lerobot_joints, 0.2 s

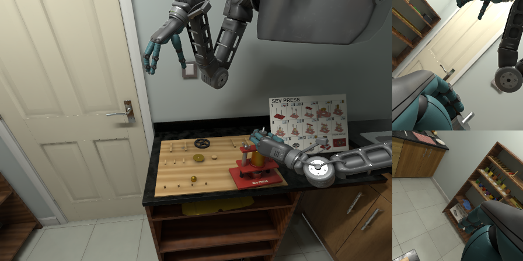R joints 10 11 -9 144 7 -115 16, 412 -206 1342, 0 0 -100, 100 0 0, 96, tips 15 -12 123, 21 106 124, 4 106 125, -13 107 122. L joints -15 40 -45 99 -48 50 131, 151 13 1098, -61 -78 -14, -77 63 -13, 36, tips 15 -21 124, 24 -73 125, 6 -73 125, -10 -40 65. Torso joints 684. Base. Camera 687 339 1465, -49 -70 -51, -81 58 -2
{"right_j1.pos": 9.7, "right_j2.pos": 11.4, "right_j3.pos": -8.8, "right_j4.pos": 143.8, "right_j5.pos": 6.6, "right_j6.pos": -114.9, "right_j7.pos": 15.9, "right_grip.pos": 100, "right_thumb_x.pos": 14.9, "right_thumb_y.pos": -12.0, "right_thumb_z.pos": 123.1, "right_index_x.pos": 21.1, "right_index_y.pos": 105.6, "right_index_z.pos": 124.2, "right_middle_x.pos": 3.9, "right_middle_y.pos": 106.3, "right_middle_z.pos": 125.3, "right_ring_x.pos": -12.5, "right_ring_y.pos": 106.7, "right_ring_z.pos": 121.6, "left_j1.pos": -15.3, "left_j2.pos": 39.7, "left_j3.pos": -45.2, "left_j4.pos": 99.0, "left_j5.pos": -48.0, "left_j6.pos": 50.4, "left_j7.pos": 130.8, "left_grip.pos": 38, "left_thumb_x.pos": 14.9, "left_thumb_y.pos": -21.3, "left_thumb_z.pos": 124.0, "left_index_x.pos": 23.6, "left_index_y.pos": -72.7, "left_index_z.pos": 124.9, "left_middle_x.pos": 6.0, "left_middle_y.pos": -72.6, "left_middle_z.pos": 124.9, "left_ring_x.pos": -9.9, "left_ring_y.pos": -40.2, "left_ring_z.pos": 65.3, "t1.pos": 684.4, "forward.pos": 0.0, "left.pos": 0.0, "turn_left.pos": 0.0}

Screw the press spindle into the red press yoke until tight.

{"right_j1.pos": 9.7, "right_j2.pos": 11.4, "right_j3.pos": -8.8, "right_j4.pos": 143.8, "right_j5.pos": 6.6, "right_j6.pos": -114.9, "right_j7.pos": 15.9, "right_grip.pos": 100, "right_thumb_x.pos": 14.9, "right_thumb_y.pos": -12.0, "right_thumb_z.pos": 123.1, "right_index_x.pos": 21.1, "right_index_y.pos": 105.6, "right_index_z.pos": 124.3, "right_middle_x.pos": 3.9, "right_middle_y.pos": 106.3, "right_middle_z.pos": 125.3, "right_ring_x.pos": -12.6, "right_ring_y.pos": 106.7, "right_ring_z.pos": 121.6, "left_j1.pos": -19.6, "left_j2.pos": 43.5, "left_j3.pos": -44.4, "left_j4.pos": 106.9, "left_j5.pos": -51.7, "left_j6.pos": 38.6, "left_j7.pos": 130.8, "left_grip.pos": 38, "left_thumb_x.pos": 15.1, "left_thumb_y.pos": -21.3, "left_thumb_z.pos": 124.0, "left_index_x.pos": 23.6, "left_index_y.pos": -72.7, "left_index_z.pos": 124.9, "left_middle_x.pos": 6.0, "left_middle_y.pos": -72.6, "left_middle_z.pos": 125.4, "left_ring_x.pos": -9.9, "left_ring_y.pos": -40.2, "left_ring_z.pos": 65.5, "t1.pos": 684.5, "forward.pos": 0.0, "left.pos": 0.0, "turn_left.pos": 0.0}
